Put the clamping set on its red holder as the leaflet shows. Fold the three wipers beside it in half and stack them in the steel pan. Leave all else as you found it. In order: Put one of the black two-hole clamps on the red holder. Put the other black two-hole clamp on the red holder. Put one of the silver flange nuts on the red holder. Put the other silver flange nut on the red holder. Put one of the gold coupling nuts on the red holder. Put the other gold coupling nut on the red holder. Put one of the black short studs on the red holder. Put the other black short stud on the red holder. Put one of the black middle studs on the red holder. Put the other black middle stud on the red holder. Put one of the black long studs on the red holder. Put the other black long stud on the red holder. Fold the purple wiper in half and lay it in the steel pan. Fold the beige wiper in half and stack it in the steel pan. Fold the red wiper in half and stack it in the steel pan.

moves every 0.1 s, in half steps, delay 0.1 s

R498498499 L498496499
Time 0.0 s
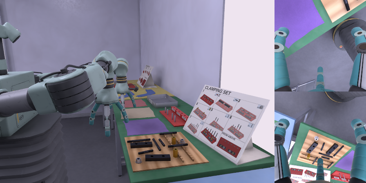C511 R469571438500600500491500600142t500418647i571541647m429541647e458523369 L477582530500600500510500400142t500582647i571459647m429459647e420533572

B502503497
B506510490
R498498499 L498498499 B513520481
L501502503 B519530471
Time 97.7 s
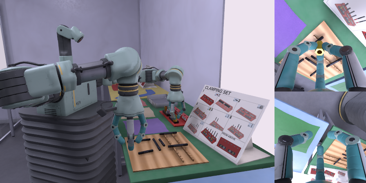C511 R492569395500600500491500600040t500471647i524514647m476514647e427520369 L551594523501600500600499498013t500513646i513492646m487493646e519544586

L520498617500478500500
L520498617500478500500
L520498617502478501500
L520498617502478501500
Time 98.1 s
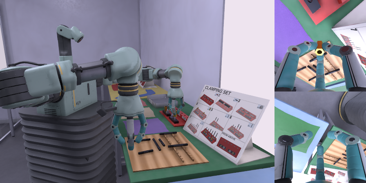C511 R492569395500600500491500600040t500471647i524514647m476514647e427520369 L555594543500600500599500511013t500513646i513492646m487493646e513543600

L518506604500480500500
L515516587500484500500
L512522563500488500500
L510520541
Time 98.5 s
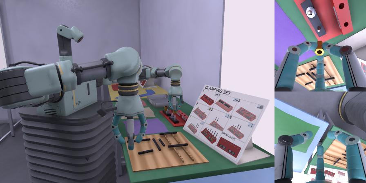C511 R492569395500600500491500600040t500471647i524514647m476514647e427520369 L558595561500600500597500523013t500513646i513492646m487493646e506543610

L504512522501496498500
Li481512488m520511488
hold
hold
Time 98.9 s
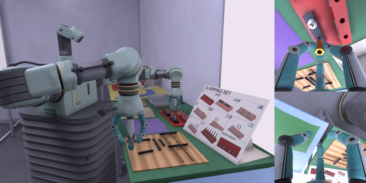C511 R492569395500600500491500600040t500471647i524514647m476514647e427520369 L559598567500600500596500527013t500513646i514492646m487493646e505544612

hold
L498498499
L497498496
L498498495
hold
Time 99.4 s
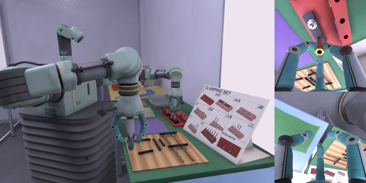C511 R492569395500600500491500600040t500471647i524514647m476514647e427520369 L559598567500600500596500527013t500513646i514492646m487492646e505544612

hold
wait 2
L497500501
L497502501
L496504500
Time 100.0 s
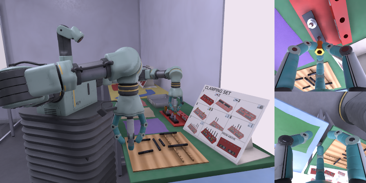C511 R492569395500600500491500600040t500471647i524514647m476514647e427520369 L559598566500600500596500527013t500513646i514492646m487492646e505544612

L496506500
L496508500
L497510501
L497510501499500502500
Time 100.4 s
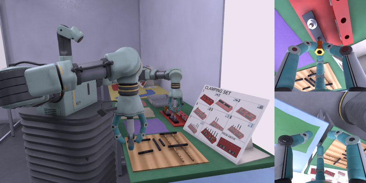C511 R492569395500600500491500600040t500471647i524514647m476514647e427520369 L559600566500600500596500527013t500513646i514492646m487492646e505545612

L497512501
L497512501
L498512499
L498510499
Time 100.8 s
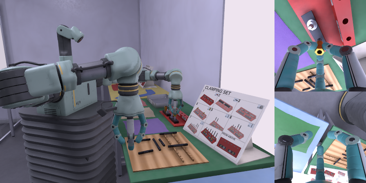C511 R492569395500600500491500600040t500471647i524514647m476514647e427520369 L559603567499600500596501527013t500513646i514492646m487492646e505546612

L498510499
L497510501
L497512501
L497512501
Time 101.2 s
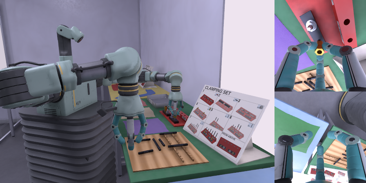C511 R492569395500600500491500600040t500471647i524514647m476514647e427520369 L559605566500600500596501527013t500513646i514492646m487492646e505547612

L498512499
L498510499
L496508498
hold
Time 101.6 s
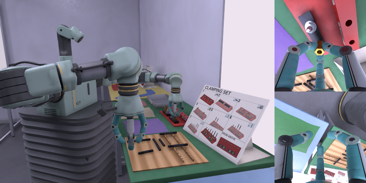C511 R492569395500600500491500600040t500471647i524514647m476514647e427520369 L559607566500600500596501527013t500513646i514492646m487492646e505549611

L497502501
L497500501
hold
hold
Lt500492497i490506495m510506495
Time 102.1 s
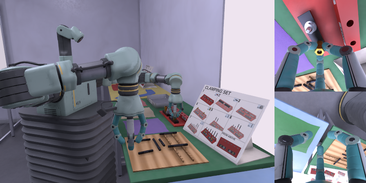C511 R492569395500600500491500600040t500471647i524514647m476514647e427520369 L559608566500600500596500527014t500514647i514492646m487492647e504549612

Lt500499500i499500500m501500500
Lt500502500i501499500m499499500
Lt500502500i502499500m498499500
Lt500503499i503498499m497498499
Lt500508500i507496500m494496500
Lt500508500i506497500m494497500
Li503498500
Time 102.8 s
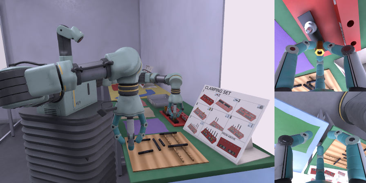C511 R492569395500600500491500600040t500471647i524514647m476514647e427520369 L559609567499600500596501527022t500518646i518490646m484490646e504549612

Li501500500
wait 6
L497496501
hold
hold
L498480499
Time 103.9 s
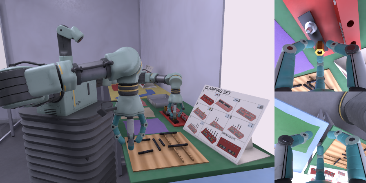C511 R492569395500600500491500600040t500471647i524514647m476514647e427520369 L559608567500600500596501527032t500524647i521488646m479488647e504549612

L496460498
L491442486501506498500
L483438473501512498500
L471454448500524500500
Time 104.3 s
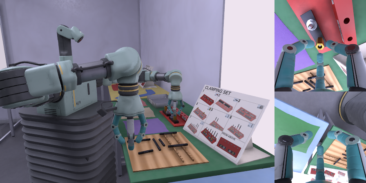C511 R492569395500600500491500600040t500471647i524514647m476514647e427520369 L558602566500600500597500525032t500524647i521488646m479488647e504547612

L460474429500534500500
L453492414500540500500
L450500410500542500500
L450500410500542500500
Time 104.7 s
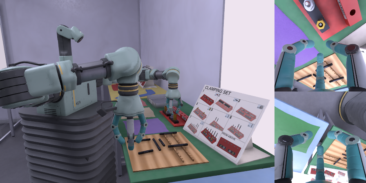C511 R492569395500600500491500600040t500471647i524514647m476514647e427520369 L553598556500600500600500509032t500524647i521488646m479488647e507545609

L451500413500542500500
L451500413500542500500
L450500410500542500500
L450500410500542500500
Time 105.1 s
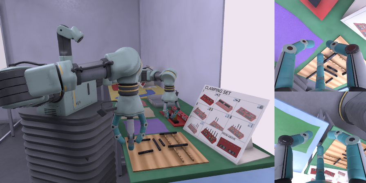C511 R492569395500600500491500600040t500471647i524514647m476514647e427520369 L544599538501600500598500481032t500524647i521488646m479488647e511545602

L450500410500542500500
L452500411499542502500
L452500411499542502500
L452500411500542500500
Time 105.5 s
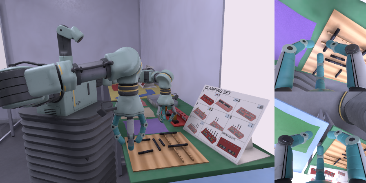C511 R492569395500600500491500600040t500471647i524514647m476514647e427520369 L536599523500600500590500457032t500524647i521488646m479488647e517545592

L450500410500542500500
L449500412500542500500
L451500413500544500500
L451500413500544500500e517506412
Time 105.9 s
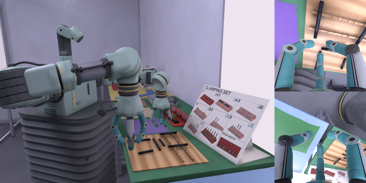C511 R492569395500600500491500600040t500471647i524514647m476514647e427520369 L528600507500600501577500436032t500524647i521488646m479488647e521545579

L452498411498542499500
L452500411497542501500
L452502411500542500500
L452510411500542500500
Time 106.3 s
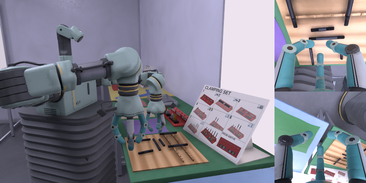C511 R492569395500600500491500600040t500471647i524514647m476514647e427520369 L520600492500600500558500418032t500524647i521488646m479488647e524546564

L451518413500538500500
L459532424498530499500
L466542439498522499500
L477542458498514499500
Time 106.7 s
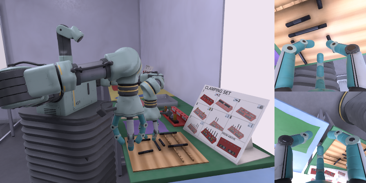C511 R492569395500600500491500600040t500471647i524514647m476514647e427520369 L514603478501600501541501409032t500524647i521488646m479488647e524546547

L483534473499508502500
L490518485
hold
hold
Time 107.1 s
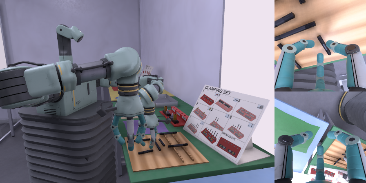C511 R492569395500600500491500600040t500471647i524514647m476514647e427520369 L510610472500600501534501406032t500524647i521488646m479488647e523550541

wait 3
L500498504
hold
L500498504
hold
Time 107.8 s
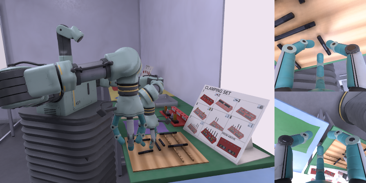C511 R492569395500600500491500600040t500471647i524514647m476514647e427520369 L510610472500600500534500406032t500524647i521488646m479488647e523551541

hold
L499500502
hold
L498504504
L498506504498502499500
L498508504
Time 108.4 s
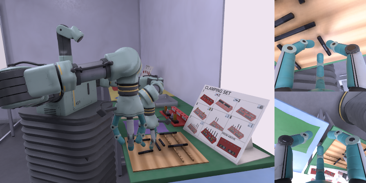C511 R492569395500600500491500600040t500471647i524514647m476514647e427520369 L510610472500600500534500406032t500524647i521488646m479488647e523551541

L498508504
L498510504
L498510504
L498510504
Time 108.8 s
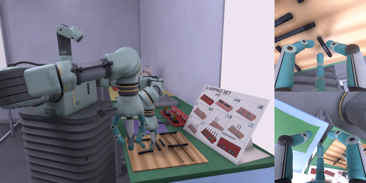C511 R492569395500600500491500600040t500471647i524514647m476514647e427520369 L510612472500600500534500406032t500524647i521488646m479488647e523552542

L498510504
L498510504
L499510502
L499510502
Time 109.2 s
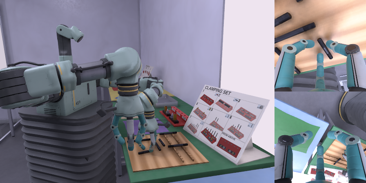C511 R492569395500600500491500600040t500471647i524514647m476514647e427520369 L510615472500600500534500406032t500524647i521488646m479488647e523554542

L499510502
L497510501
L499508502
L498506504
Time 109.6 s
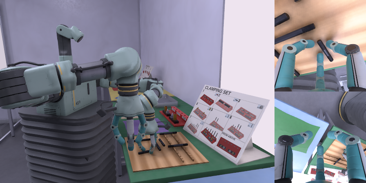C511 R492569395500600500491500600040t500471647i524514647m476514647e427520369 L510617472500600500534500406032t500524647i521488646m479488647e522555542

L499498502
hold
hold
L498498504
hold
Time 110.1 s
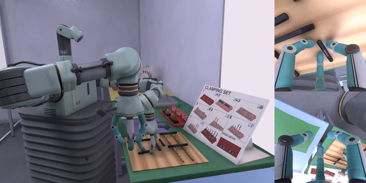C511 R492569395500600500491500600040t500471647i524514647m476514647e427520369 L510617472500600500534500406032t500524647i521488646m479488646e522555542

hold
Lt500497500i498501500m502502500
Lt500495500i497502500m504502500
hold
Lt500495500i496502500m504502500
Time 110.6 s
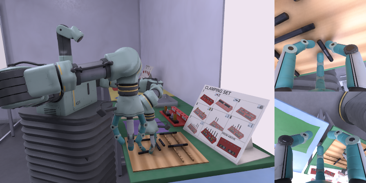C511 R492569395500600500491500600040t500471647i524514647m476514647e427520369 L510617472500600500534500406027t500521647i519489646m481489646e522555542

Lt500495500m504502500
L499500502t500495500i496502500m504502500
Lt500495500i496502500m504502500
Lt500501500m504503500
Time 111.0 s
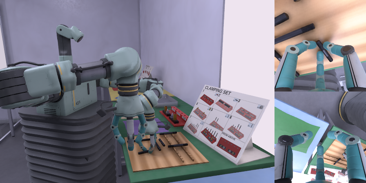C511 R492569395500600500491500600040t500471647i524514647m476514647e427520369 L510617472500600500534500406018t500516647i516491646m485491647e522555542

L498500504i496503500m499500500
Li496503500m499500500
L498498504i496503500
Li496503500
Li495503500
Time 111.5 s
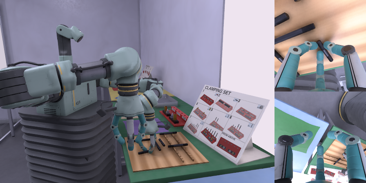C511 R492569395500600500491500600040t500471647i524514647m476514647e427520369 L510617472500600500534500406016t500518647i513492647m486492647e522555542

L499500502i495504500
Li494504500
L499500502i494504499
L497498501t500495498i495504496m504503498
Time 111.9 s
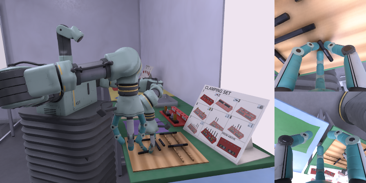C511 R492569395500600500491500600040t500471647i524514647m476514647e427520369 L510616473501600500534500406014t500518647i509494648m486491647e523555542

Lt500493497i493505494m508505496
hold
Lt500493498i495505497
Lt500494498
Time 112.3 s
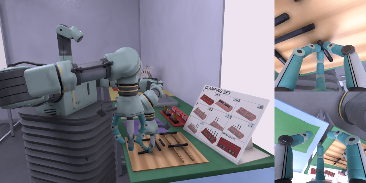C511 R492569395500600500491500600040t500471647i524514647m476514647e427520369 L510616472500600500534500406006t500517646i504495645m490494645e523555542

L498500504
hold
hold
L499496502
hold
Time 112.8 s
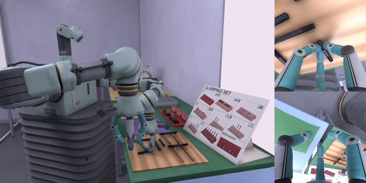C511 R492569395500600500491500600040t500471647i524514647m476514647e427520369 L510616472500600500534500406006t500516647i504495645m491494645e523555542

L499494502
L498492504
L498488504
L499488502
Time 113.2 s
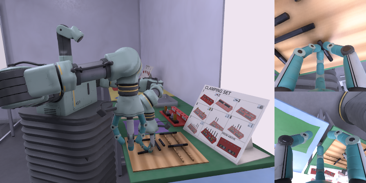C511 R492569395500600500491500600040t500471647i524514647m476514647e427520369 L510616472500600500534500406006t500516647i504495646m490494645e523555542

L499488502
hold
hold
hold
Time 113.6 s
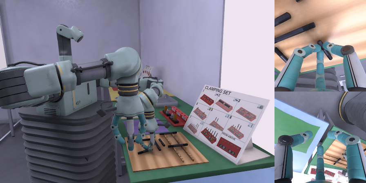C511 R492569395500600500491500600040t500471647i524514647m476514647e427520369 L510614472500600500534500406005t500516647i504495646m490494645e523554542

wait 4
L499500502
L499502502
L499506502
L498506504
L498506504
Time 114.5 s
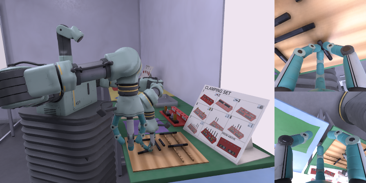C511 R492569395500600500491500600040t500471647i524514647m476514647e427520369 L510615472500600500534500406005t500516647i504495646m491494645e523554542

L498504504
L499502502
hold
Lt500494498
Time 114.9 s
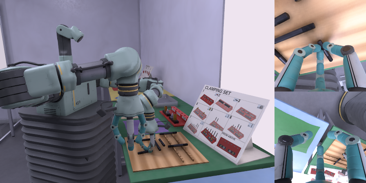C511 R492569395500600500491500600040t500471647i524514647m476514647e427520369 L510616472500600500534500406005t500515646i504495646m491494645e523555542

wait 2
Lt500496498i498504497m503502499
Lt500500499i504501499m498500500
Lt500504500i511497501m494497502
L498500504t500505500i513495501m492496502
Li513495502
